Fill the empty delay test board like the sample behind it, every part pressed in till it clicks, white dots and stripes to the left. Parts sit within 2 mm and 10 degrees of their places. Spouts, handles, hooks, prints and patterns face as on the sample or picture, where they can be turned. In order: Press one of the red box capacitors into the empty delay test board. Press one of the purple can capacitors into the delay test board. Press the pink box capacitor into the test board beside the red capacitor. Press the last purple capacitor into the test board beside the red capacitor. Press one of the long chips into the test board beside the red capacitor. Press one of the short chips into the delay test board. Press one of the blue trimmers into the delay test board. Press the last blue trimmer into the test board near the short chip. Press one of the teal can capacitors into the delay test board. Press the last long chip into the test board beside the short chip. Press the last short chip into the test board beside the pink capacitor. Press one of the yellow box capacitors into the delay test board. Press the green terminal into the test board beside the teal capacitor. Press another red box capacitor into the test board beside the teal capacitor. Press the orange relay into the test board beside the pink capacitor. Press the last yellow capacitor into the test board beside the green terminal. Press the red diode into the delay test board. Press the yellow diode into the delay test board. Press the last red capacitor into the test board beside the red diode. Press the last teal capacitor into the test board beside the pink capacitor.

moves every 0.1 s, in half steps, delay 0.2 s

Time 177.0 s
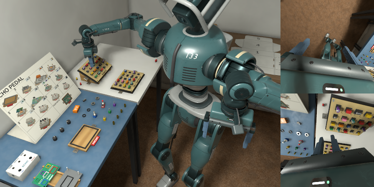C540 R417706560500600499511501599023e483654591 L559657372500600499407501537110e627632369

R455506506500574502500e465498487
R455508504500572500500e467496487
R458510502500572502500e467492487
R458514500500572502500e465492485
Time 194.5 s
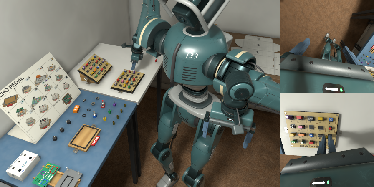C540 R479728578477597502506500600008e513603586 L559657373500600499407501537110e627631369

hold
hold
hold
hold
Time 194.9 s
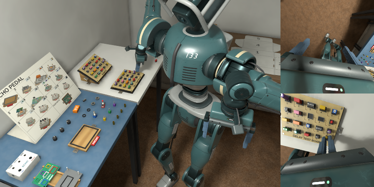C540 R484731577478597498491500600008e515605587 L559657372501600499407501537110e627631369

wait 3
R488476501502490500500
R476454502504480498500
R482460500
R492478499500494500500
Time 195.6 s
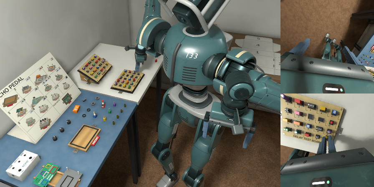C540 R482729578477597498488499599008e513603586 L559657373500600499407501537110e627631369

hold
hold
R500500500
hold
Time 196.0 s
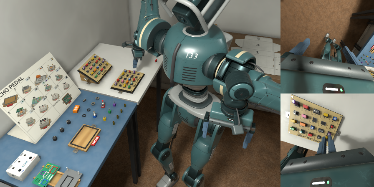C540 R480723578478598498481498598008e509597583 L559657373500600499407501537110e627631369

R502500500500498500500
R504502500500480500500
R506502501500458498500
R506504501500438498500
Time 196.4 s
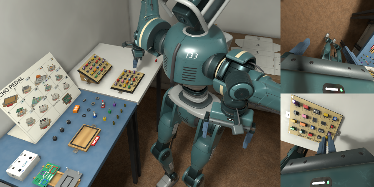C540 R480723578478598498481498598008e509597583 L559657372501600499407501537110e627631369

R506506501498428498500
R506508503498424498500
R504508502500422498500
R502508500500422498500
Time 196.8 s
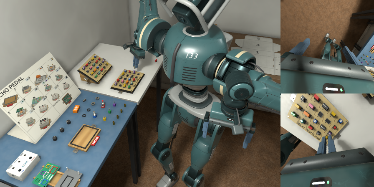C540 R482724578482598488437498578008e502597583 L559657372500600499407501537110e627631369

R502508500500422498500
R502508502500422498500
R500508502500422498500
R500508500500424498500
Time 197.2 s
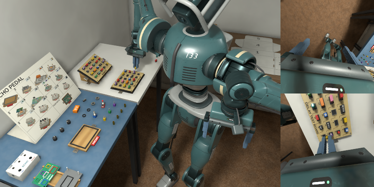C540 R482726579492598481405498531008e491598581 L559657372500600499407501537110e627631369

R500508500500422500500
R500508498500422500500
R498508498500424498500
R498508498500424498500
